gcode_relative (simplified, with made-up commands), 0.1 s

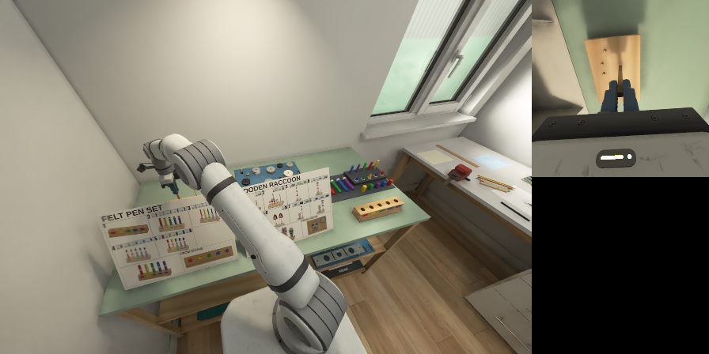R 666 350 150, 0 2 -100, 100 -5 0, 8. Base. Camera 5 125 755, 70 -23 -68, -31 -95 0

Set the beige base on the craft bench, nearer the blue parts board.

G91 G1 X8.3 Y-16.9 Z0.4 A-0.3 B0.0 C-1.3 S0.3
